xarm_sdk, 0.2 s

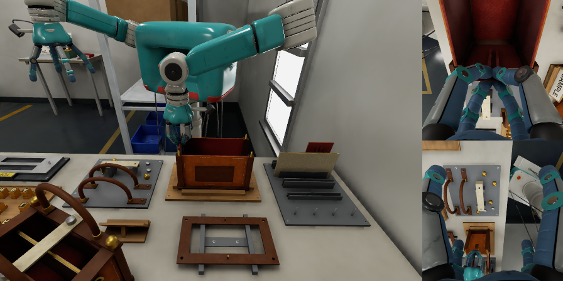R 493 -127 1161, 0 0 -100, -94 35 0, 126, tips 0 -73 123, 72 0 123, 0 72 123, -72 0 123. L 423 210 986, -2 -1 -100, 34 94 -2, 2, tips 0 8 122, 9 0 122, 0 -7 123, -8 0 122. Base. Camera 851 498 1306, -78 -34 -53, -41 91 3
right.set_servo_cartesian([492.7, -127.2, 1160.8, -179.9, 0.3, -110.4])
right.set_gripper_position(850)
right.move_thumb(0.0, -72.6, 123.2)
right.move_index(72.4, 0.0, 123.3)
right.move_middle(0.0, 72.4, 123.3)
right.move_ring(-72.4, 0.0, 123.3)
left.set_servo_cartesian([422.6, 210.1, 986.2, -179.0, -0.8, 160.1])
left.set_gripper_position(14)
left.move_thumb(0.0, 8.1, 121.7)
left.move_index(8.5, 0.0, 121.9)
left.move_middle(0.0, -7.3, 122.6)
left.move_ring(-7.7, 0.0, 121.7)
base.move(0.0, 0.0, 0.0)

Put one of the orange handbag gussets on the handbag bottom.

right.set_servo_cartesian([492.6, -127.2, 1160.8, -179.9, 0.3, -110.4])
right.move_thumb(0.0, -72.5, 123.2)
right.move_index(72.3, 0.0, 123.3)
right.move_middle(0.0, 72.3, 123.3)
right.move_ring(-72.3, 0.0, 123.3)
left.set_servo_cartesian([422.6, 210.0, 969.8, -179.0, -0.8, 160.0])
left.set_gripper_position(0)
left.move_thumb(0.0, -8.5, 110.9)
left.move_index(-16.5, -1.0, 102.9)
left.move_middle(1.0, 19.7, 102.6)
left.move_ring(16.1, 0.0, 103.8)
